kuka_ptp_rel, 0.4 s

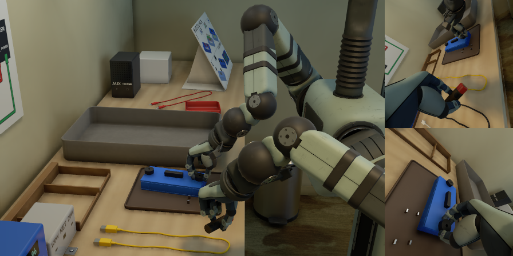R joints 143 -13 61 117 69 -19 66, 398 -25 45, 0 0 -100, 76 -65 0, 16, tips 9 26 103, 20 54 104, 4 55 104, -8 36 47. L joints 151 81 58 128 68 -25 -82, 380 268 111, 0 0 -100, -64 77 0, 5, tips 13 -27 104, 13 -52 105, 5 -38 53, -8 -37 47. Torso joints 554. Base. Camera 470 987 630, -5 -91 -40, -100 5 1

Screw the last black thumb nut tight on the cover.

R: PTP_REL {A1 0.56, A2 -0.37, A3 0.16, A4 -1.07, A5 0.50, A6 -1.28, A7 0.44}
R: GRIP(0.9)
L: PTP_REL {A1 0.07, A2 0.06, A3 0.04, A4 0.10, A5 0.07, A6 -0.01, A7 0.05}
L: GRIP(0.0)
